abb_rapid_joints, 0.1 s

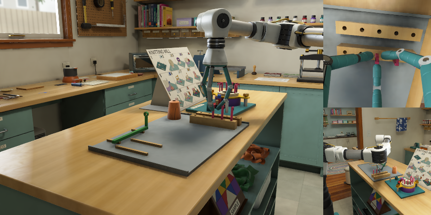R joints 99 55 -84 102 -87 97 81, 512 -224 75, 0 0 -100, -83 56 0, 17, tips 0 -14 199, 13 7 199, -13 7 200. Torso joints 279. Camera 278 780 311, 39 -89 -23, -92 -39 -1
MoveAbsJ [98.5,55.3,-84.5,102.4,-87.2,97.4,81.0], vmax, fine, tool0;
g_MoveTo 16.6;
Set_thumb [0.0,-14.4,199.4];
Set_index [12.9,7.4,199.5];
Set_middle [-12.8,7.3,199.5];
Set_torso [278.8];

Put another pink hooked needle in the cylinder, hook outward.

g_MoveTo 7.8;
Set_thumb [0.0,-10.0,199.4];
Set_index [9.2,5.6,199.5];
Set_middle [-9.0,4.6,199.5];
